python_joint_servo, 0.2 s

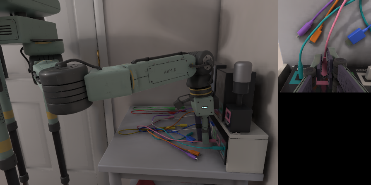R joints 56 88 -86 95 84 -88 38, 790 -78 50, 13 0 -99, -2 100 0, 8. Torso joints 621. Base. Camera 659 -620 350, -14 96 -26, 99 13 -4
arm.servo_j([0.973, 1.539, -1.504, 1.660, 1.463, -1.539, 0.665])
arm.gripper.move(0.008)
torso.move(0.621)
base.move(0.000, 0.000, 0.000)

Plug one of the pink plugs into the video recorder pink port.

arm.servo_j([0.976, 1.536, -1.500, 1.666, 1.438, -1.516, 0.669])
arm.gripper.move(0.000)
